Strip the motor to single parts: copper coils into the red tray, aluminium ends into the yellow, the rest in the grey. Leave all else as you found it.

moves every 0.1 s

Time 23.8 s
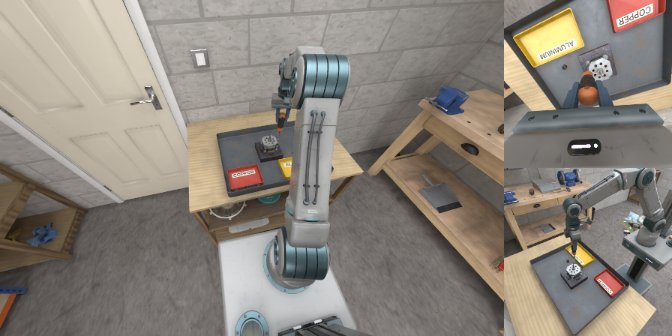C553 R533624418500600500400500491031e532538335

R499504499500441501500
R499504499500441501500
R499504499500440501500
R499504499500440501500
R499504499500441501500
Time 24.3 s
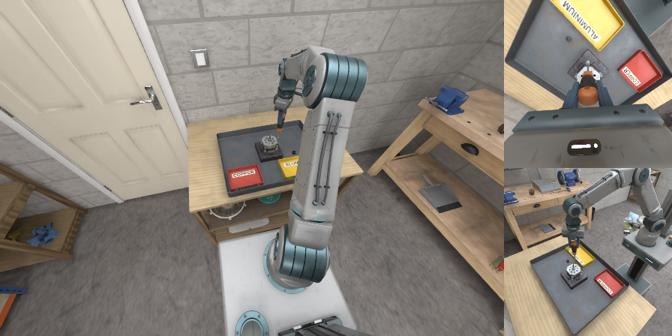C553 R533624418500600500464500407031e540539334

R499504499500441501500
R500504499499441501500
R500504499499441501500
R500504499500441501500
R500503499500446501500
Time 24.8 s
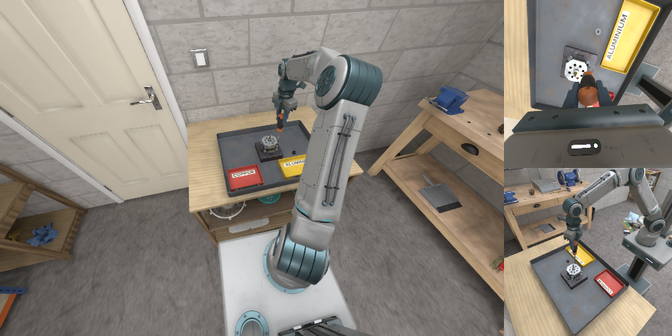C553 R533624418500600500567500426031e547540335

R500498499499473501500
R500492500499505501500
R499491499499532500500e495496498
R499495500500550499500
R500499501500558499500
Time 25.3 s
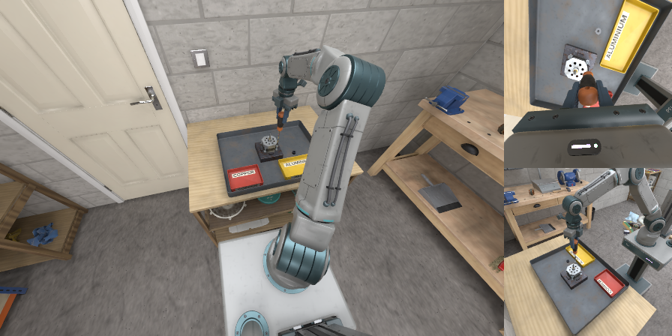C553 R533622417499600499552500414031e547540334

R499499501499559500500
R500499500499559500500
R500500501500559499500
R500500501500559499500
R500499500499560500500
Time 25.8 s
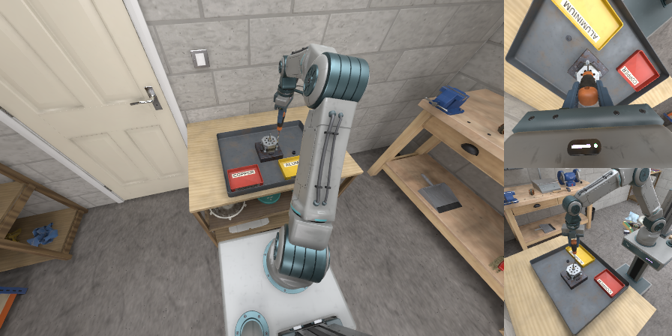C553 R533622418499600500445499416031e539538334

R501499500499560500500
R501500501499559499500
R500500501500559499500
R501500500500559499500
R501500499500559500500
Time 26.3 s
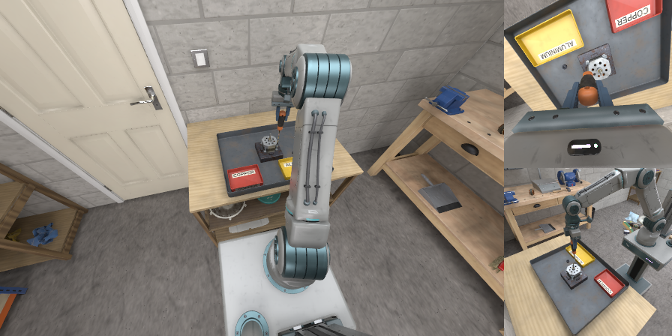C553 R533622418500600499401500513031e531538334

R501500500500560500500
R501500500499560500500
R500500500499559500500
R501500499500559500500
R501500499500559499500
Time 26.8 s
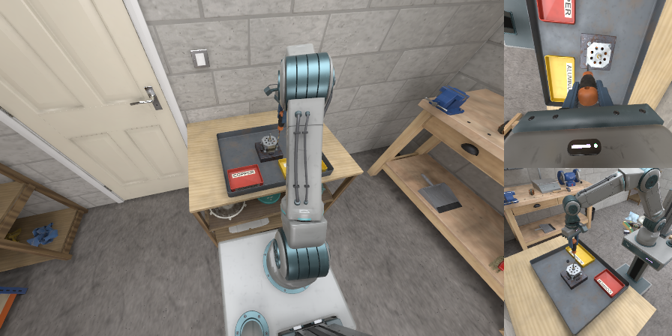C553 R534622418499600499469500595031e524538334

R500499499499559499500
R500500500499558500500
R500501499500548500500
R500502499500535499500
R500506500500519499500
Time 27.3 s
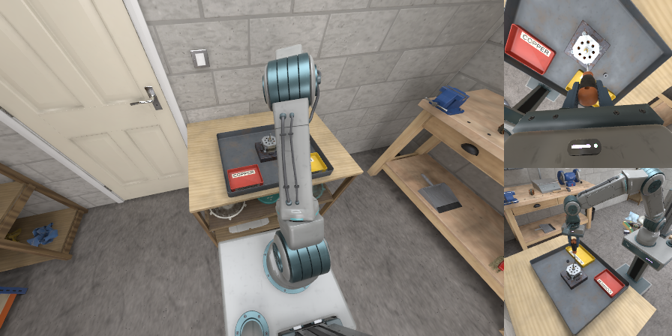C553 R534622418499600499559501581031e518540335

R500509500
R501507499
hold
R500504500
hold
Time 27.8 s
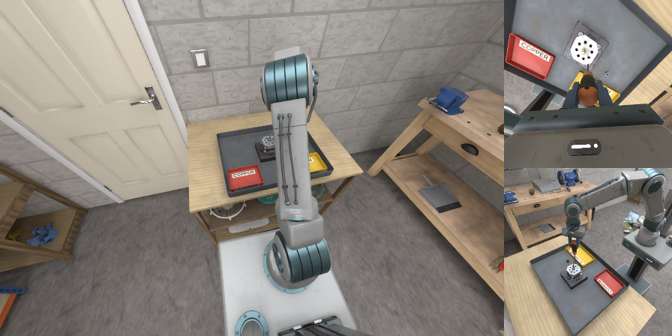C553 R534624418499600500563501578031e517540336

hold
hold
R500504500500475500500
R500504500500450500500
R500504501500441501500
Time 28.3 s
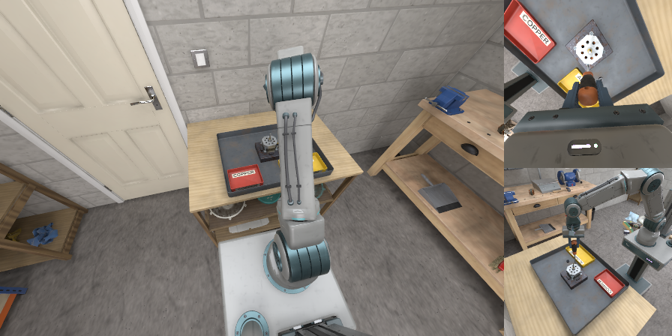C553 R534624418500600500521500598031e519539336

R500504501500441501500
R500504501500441501500
R499504500500440501500
R499504500500440501500
R499504500500440501500
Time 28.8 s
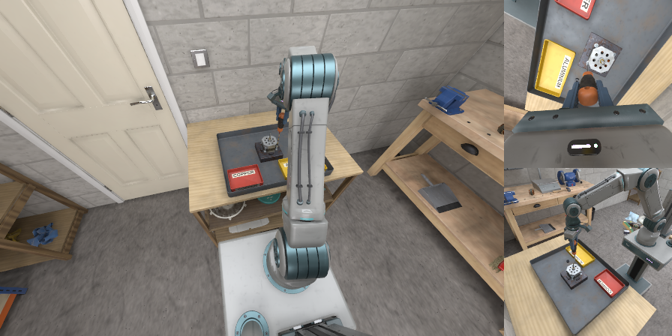C553 R533624418500600500422500563031e527539335

R499504500500440501500
R499504500500440501500
R499504500500440501500
R499504500500440501500e518501501
R499504499500441501500e518502500
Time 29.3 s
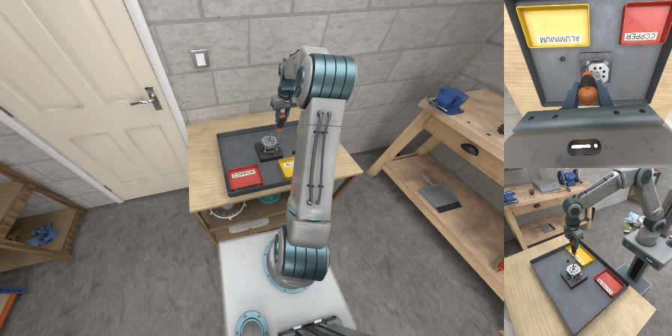C553 R533624418500600500409500459031e534539335

R499504499500441501500e517502500
R499504499500440501500
R499504499500440501500
R500504499500440501500
R500504499500440501500
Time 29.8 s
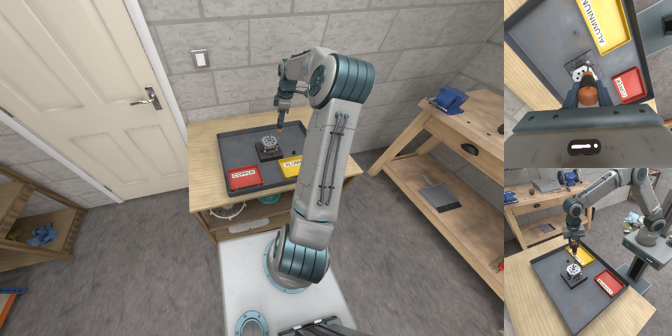C553 R533624418500600500485500401031e542539335

R500504499499440501500
R500504499500440501500
R500504499500440501500
R500503499500446501500
R500498500499473501500
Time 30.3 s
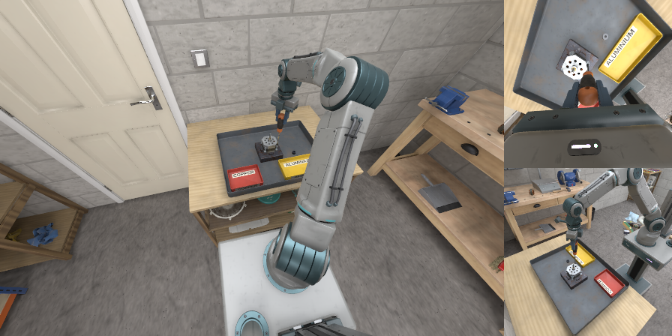C553 R533624417500600500582500443031e550541334

R500492500499504501500
R499491500499532500500
R499495500500550500500
R500499500500557499500
R500499500499559499500
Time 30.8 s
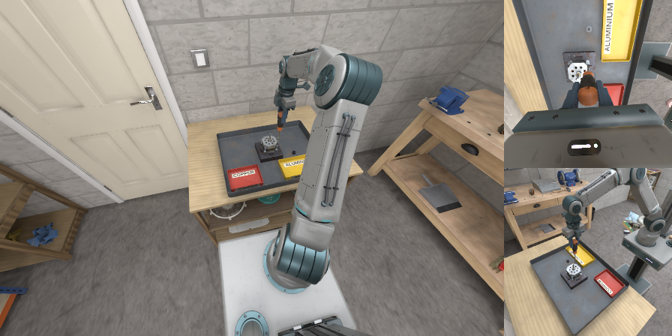C553 R533622417499600499521500402031e545539334

R499499501499560500500
R500499501500559499500
R501500501500559499500
R500500500499559500500
R500500501499560500500
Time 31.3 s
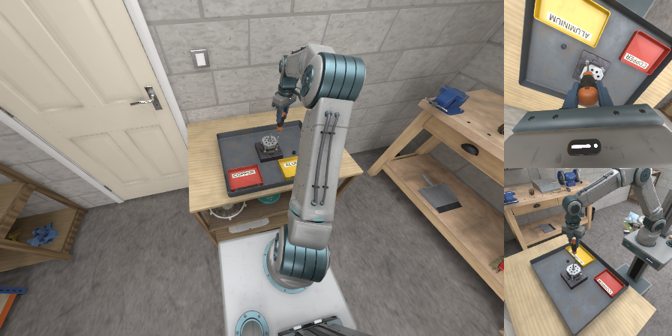C553 R533622418499600499421499439031e538538334

R501500501499560499500
R501500500500559499500
R501500500500559500500
R501499500500559500500
R501499500499559500500
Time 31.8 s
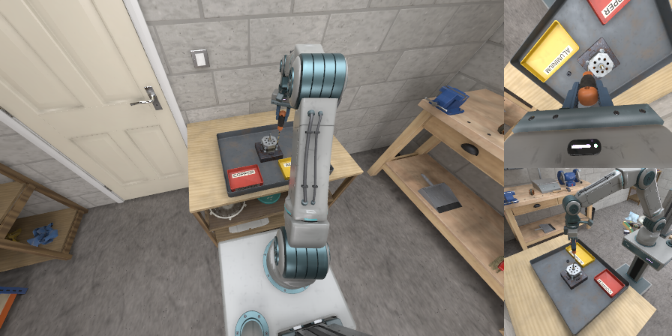C553 R533622418499600499406499535031e530538334

R500500499499559499500
R501500499499560499500
R500500499500560500500
R501500500500559500500
R501500499500559499500e490501501
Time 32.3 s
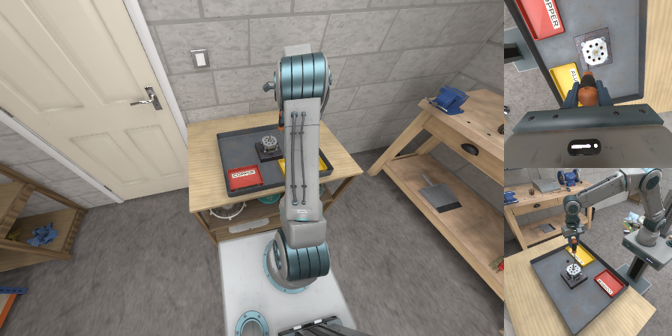C553 R534622418499600499502501600031e523538335

R500500499499557499500
R500500499500547500500
R500502500500535500500
R500506500500519500500
R499509500500506500500
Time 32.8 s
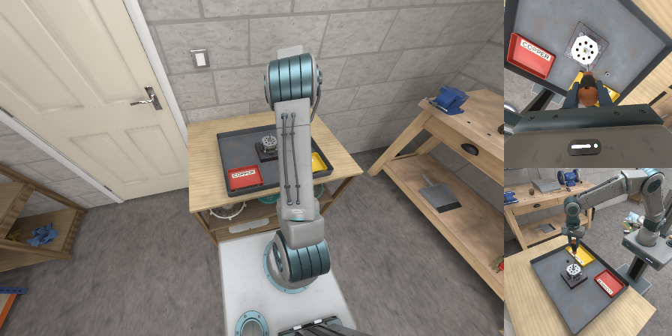C553 R533624418499600499563501578031e519539335

R500507500
R500504500500500500500
hold
hold
R500504500500475500500
R500504500500451500500
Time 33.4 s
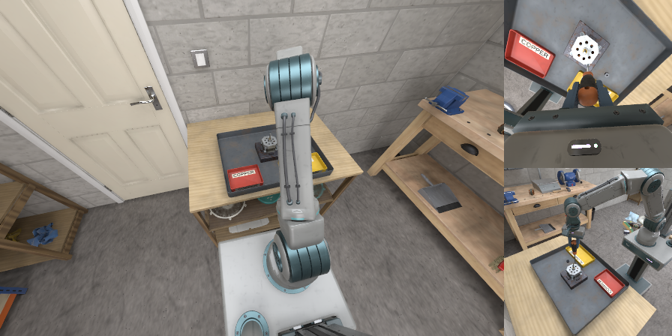C553 R533624418500600499551501586031e519540336

R500504500500442501500
R500504501500440501500
R500504501500440501500
R500504501500440501500
R499504500500440501500
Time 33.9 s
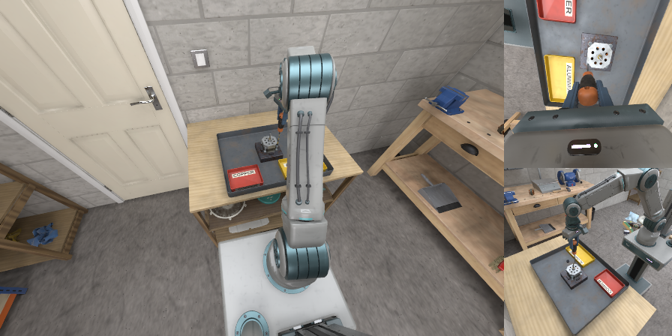C553 R533624418500600499447500585031e527539335

R499504500501440501500
R499504500500440501500
R499504500500440501500
R499504500500441501500
R499504499500441501500
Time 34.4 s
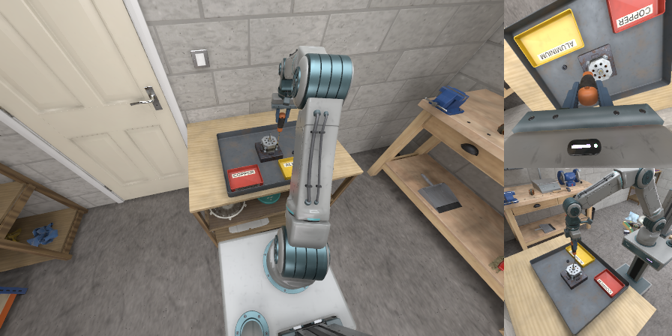C553 R533624418500600500400500491031e534538335

R499504500500440501500
R499504499500440501500
R499504499500440501500
R499504499500440501500
R499505499499440501500
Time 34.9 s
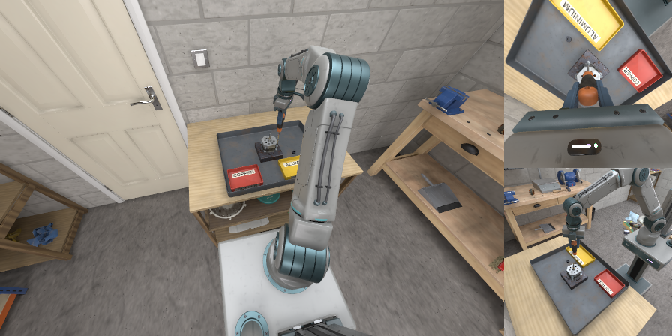C553 R533624418500600500463500407031e541539334

R500505499499440501500
R500505499499440501500
R500505499499440502500e521507502
R500505499499440501500e521508502
R500504499499446501500
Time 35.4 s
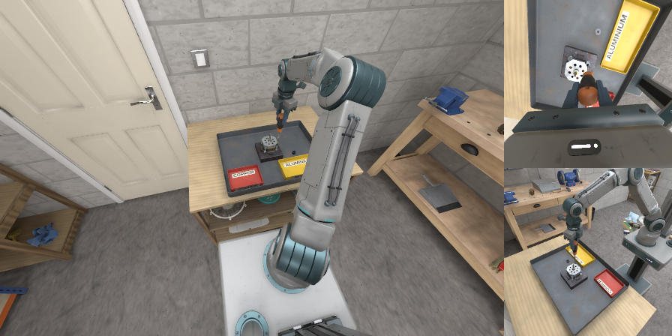C553 R533624418500600500567500426031e549541335

R500498499499473501500
R500492499499504501500
R500491499499532501500
R499495500500550500500
R499499501500558499500
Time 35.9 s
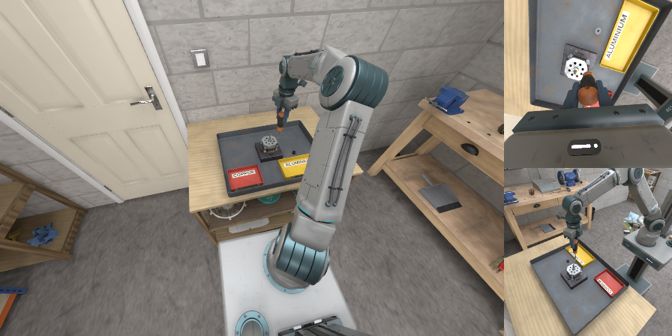C553 R533621417499600499560500420031e548540334

R500499501499559499500
R500500500499559499500
R500500501500559499500
R500499501500559500500
R500499500500559500500
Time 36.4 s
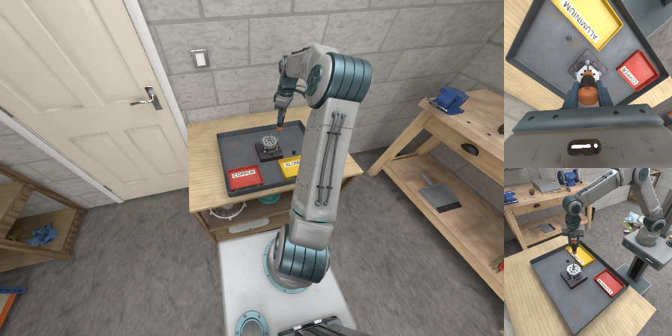C553 R533621418499600499445499416031e540538334

R501500500499560499500
R500500500499560499500
R500500501500559500500
R501500500500559500500
R501500500499559500500
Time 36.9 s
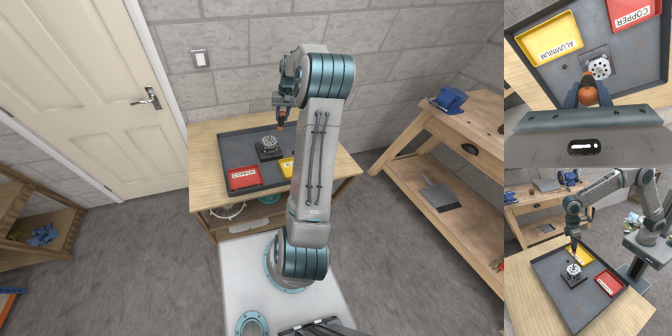C553 R533622418499600500400499502031e533538334

R500500500499559500500
R500500500500559499500
R501499499500560499500
R501499499500560500500
R500500500499559500500
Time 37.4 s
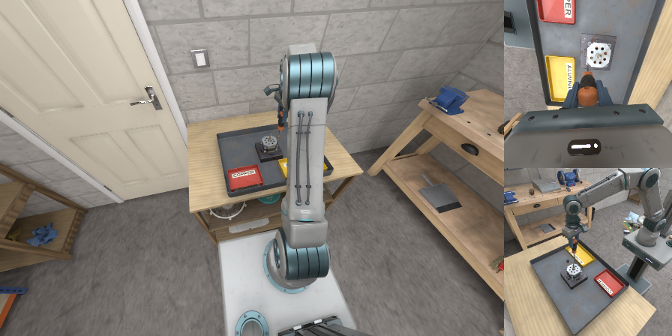C553 R533621418499600500459500591031e525538334

R500500500499559500500
R500500499500557499500
R500501499500547499500e492501500
R500502499500535500500
R501506500500519500500
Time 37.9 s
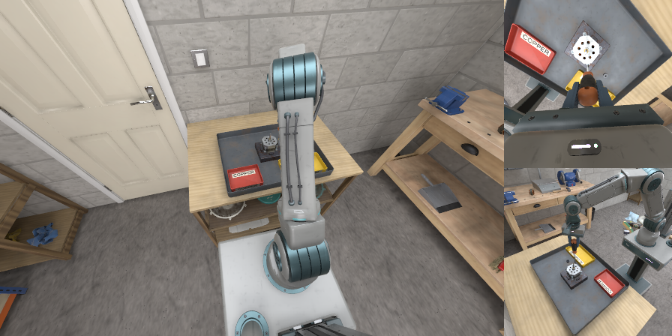C553 R533622418499600499558501581031e520539335

R500509500500506500500
R499507500500501500500
R500504500
hold
hold
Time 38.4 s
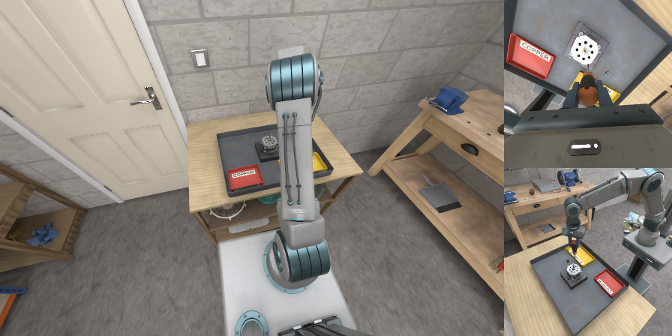C553 R533624418499600500563501578031e519539335

R500504501500475500500
R500504501500450500500
R500504500500441501500
R500504500500441501500
R499504501500441501500
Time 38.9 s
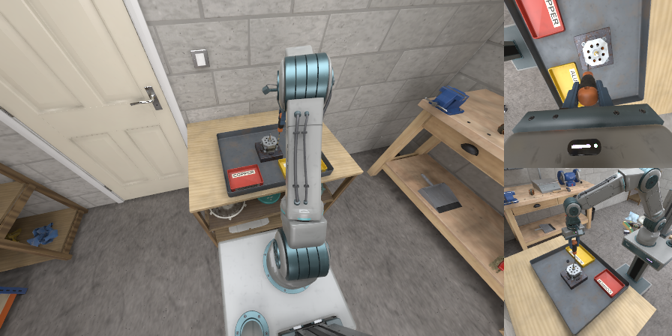C553 R533624418500600499478501598031e524539335

R499504501500440501500
R499504500501440501500
R499504500501440501500
R499504500500440501500
R499504501500440501500
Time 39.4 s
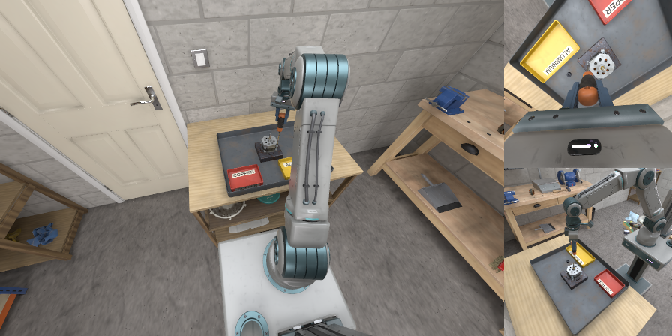C553 R533624418500600499403500524031e531538335

R499504500500440501500
R499504500500440501500
R499504500500441501500
R499504499500441502500
R499504499500440502500
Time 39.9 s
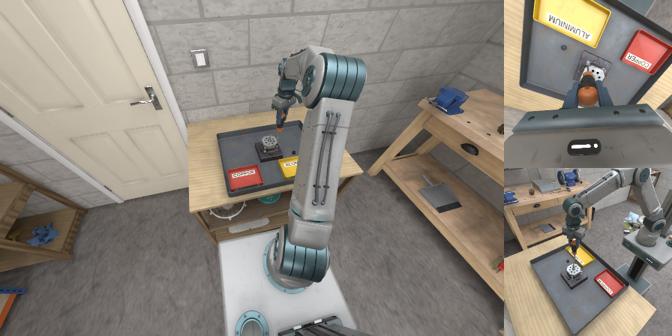C553 R533624418500600500435500424031e538539334

R499505499500440501500
R499505499500440501500
R500505499500440501500
R500505499499440501500e521507502
R500505500499440501500e521508503
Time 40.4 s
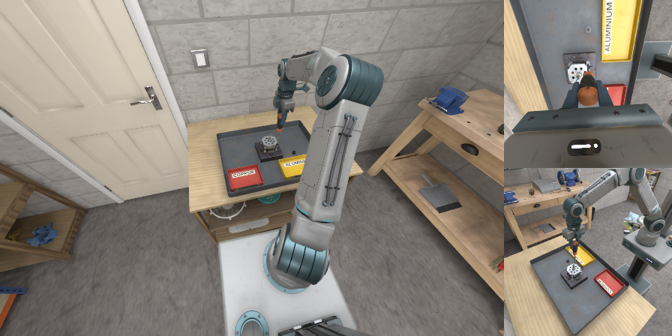C553 R533624418501600500539500408031e547540334

R500505500499440502500
R500504499499446501500
R500498499500473501500
R500492499499504501500
R499491500499532501500
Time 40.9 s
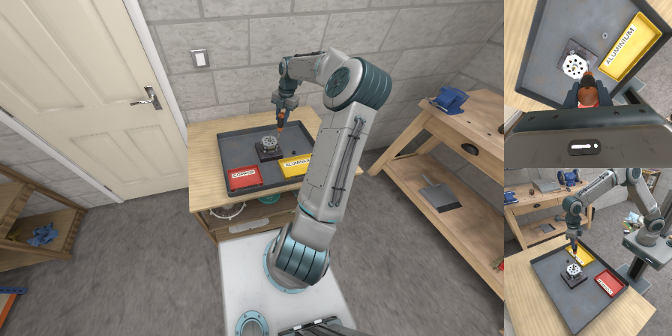C553 R533622417499600499575500434031e551542334

R499496500499550500500
R500499500499557499500
R500499501500559499500
R500499501500560499500
R500500500499559499500
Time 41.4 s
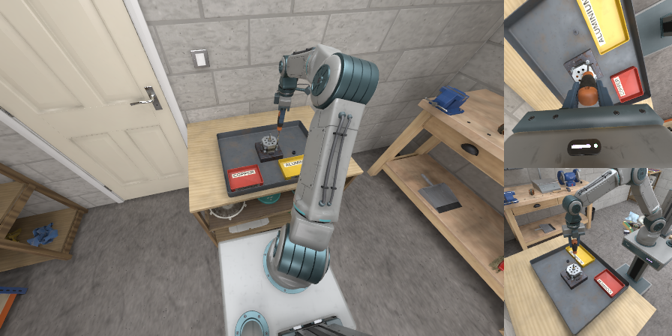C553 R533621418499600499476499403031e544539334

R500500500499559499500
R500499501500559499500
R500499500500559500500
R501500500499560500500
R501500500499560500500
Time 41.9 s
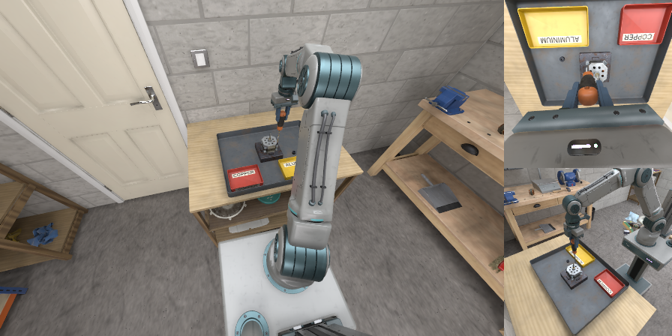C553 R533621418499600499402499480031e536538334

R500500501500559499500
R500500500500559499500
R501500500500559500500
R501500500499559500500
R501499499499560500500
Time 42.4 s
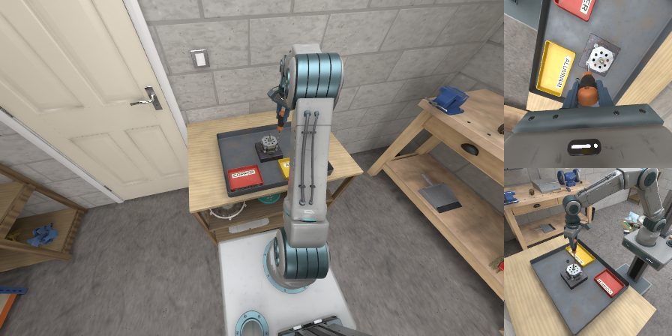C553 R533622418499600499439500579031e529538334

R500499499500560499500e490500500
R500500499500559499500
R501500500500559500500
R500500500500557500500
R500501499499548500500
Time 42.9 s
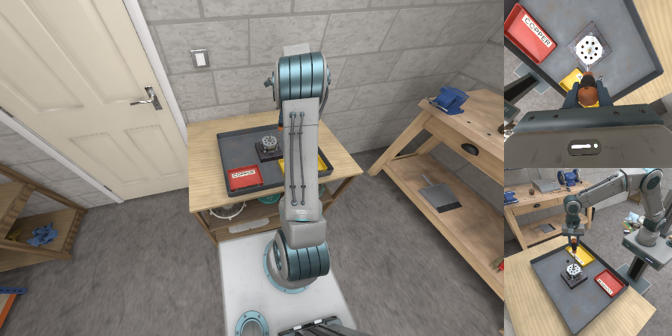C553 R533621418499600500542501591031e522538334

R500502499499535500500
R500506500500519499500
R500509500
R500507500
R501504500
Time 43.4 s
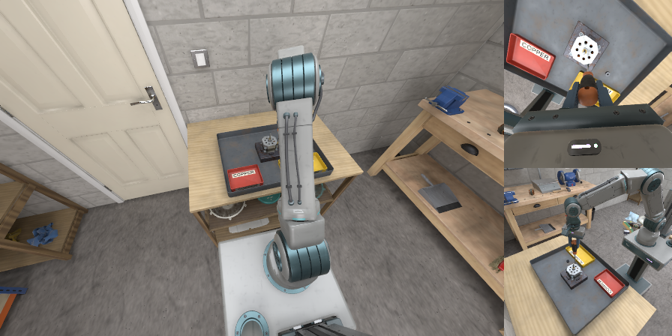C553 R533624418500600499563501578031e520539335

hold
R500504500500500500500
hold
hold
R500504500500475500500
R500504500500450500500
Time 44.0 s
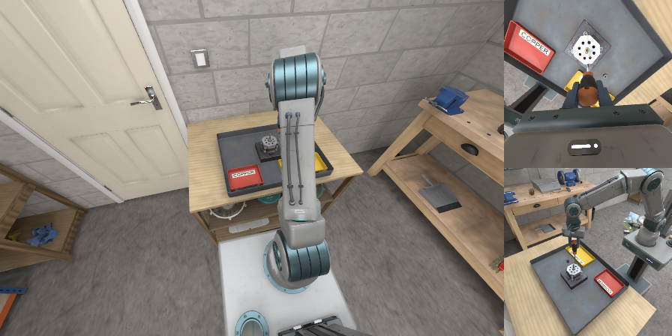C553 R533624418500600500542500591031e521539335

R500504501500441501500
R500504501500441501500
R500504501500441501500
R500504500500440501500
R499504500500440501500
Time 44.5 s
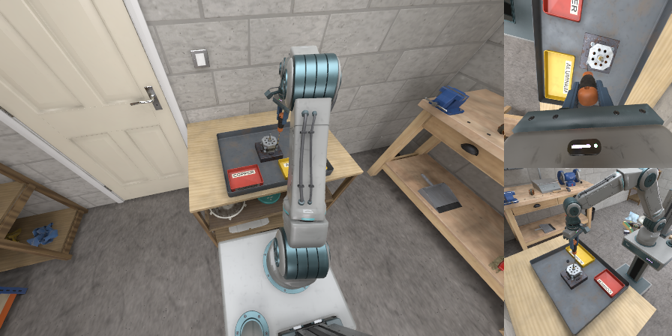C553 R533624418500600499438500579031e528538335

R499504500501440501500
R499504500500440501500
R499504500500440501500
R499504500500440501500
R499504500500440501500
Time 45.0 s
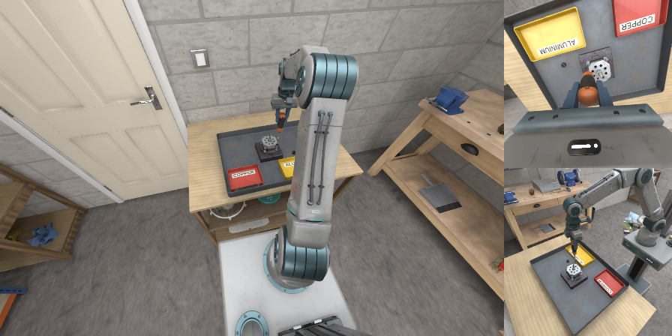C553 R533624418500600500402500480031e535538335

R499504500500440501500
R499504499500440501500
R499504499500441501500e519503501
R500504499500441501500
R500504500499440502500
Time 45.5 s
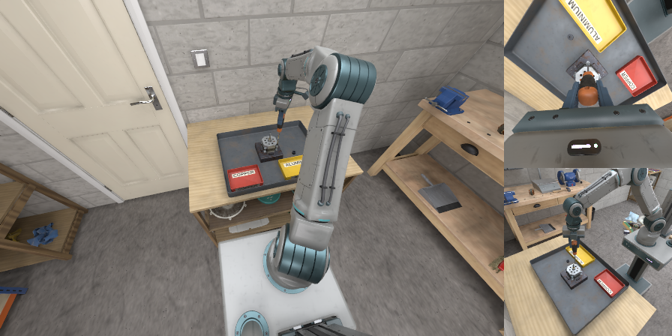C553 R533624418500600500474500403031e543539334

R500504499499440501500
R499505499500440501500
R500505499500440501500
R500505499499440501500
R500503500499445501500
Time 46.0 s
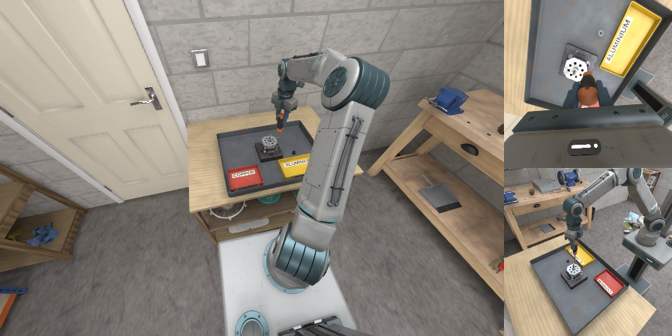C553 R533624418500600500574500433031e551541335

R500498499499472501500
R500492499499505501500
R499491499499533500500
R499495500500550500500
R500499501500557500500
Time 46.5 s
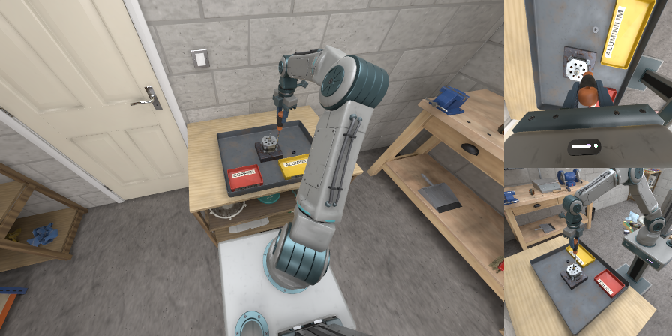C553 R533621417499600500542500409031e549540334

R501499501499559499500
R500499501499559499500
R500500501500559499500
R500500500500559499500
R500499500499560500500
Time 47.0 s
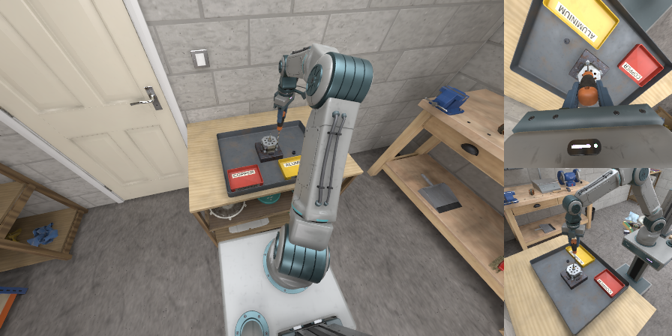C553 R533621418500600499445499416031e541538334

R500500500499560500500
R501500500500559499500
R501500500500559499500e490499500
R500499500500559500500
R501500500499559500500
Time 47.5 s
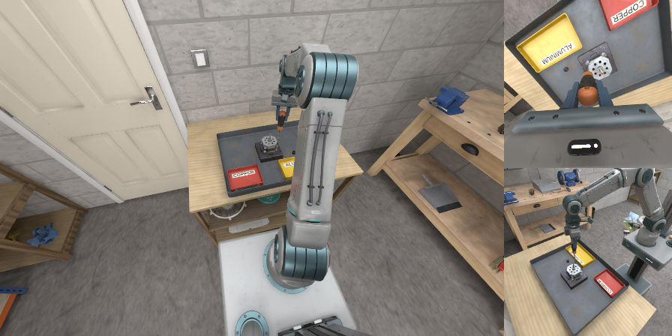C553 R533621418499600499403499524031e534538334

R500500500499560500500
R500500500500560500500
R501500500500559499500
R501499499499559499500
R500500500499559500500
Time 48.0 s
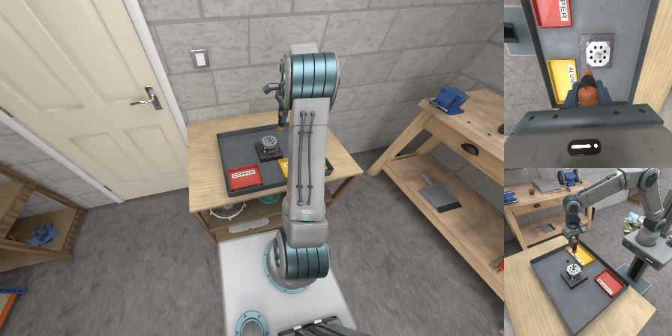C553 R533621418499600499480501598031e527538334

R500500500500559500500
R500500499500558499500
R500501499500548499500
R500502500500535500500
R501506500500519500500
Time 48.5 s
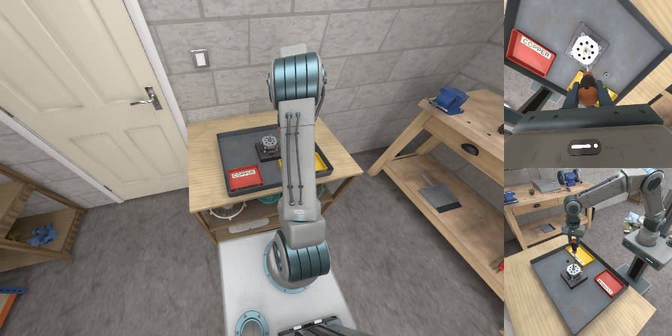C553 R533622418499600500561501579031e521539334

R500509499
R500507499
R500504500
hold
hold
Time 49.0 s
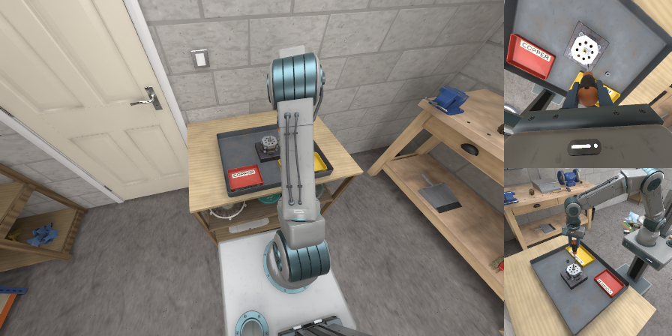C553 R533624418499600500563501578031e520539335

R500504500500476500500
R500504501500453500500
R500504501500445501500
R500504501500444501500
R499504500500443500500
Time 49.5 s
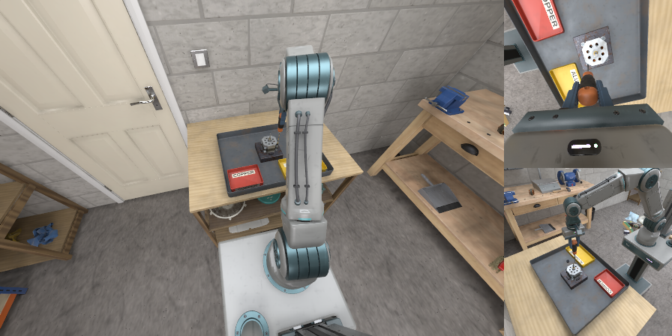C553 R533624418500600499483501598031e525539335

R499504500501443500500
R500504500500443501500
R500504501500443501500e518501501
R500504501500443501500
R499504500500443501500
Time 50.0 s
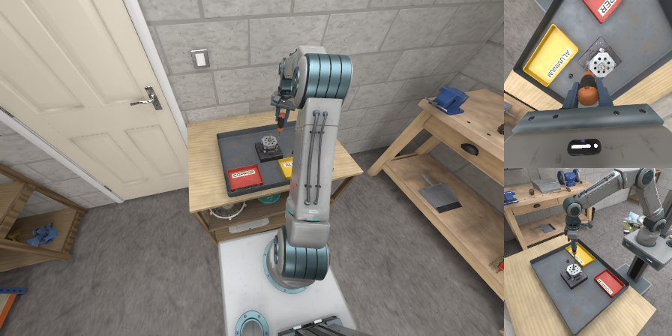C553 R533624418500600499410500543031e533538335

R499505500500443501500
R499505500500443501500
R499505500500443501500
R499505500500443501500
R499505500500443501500
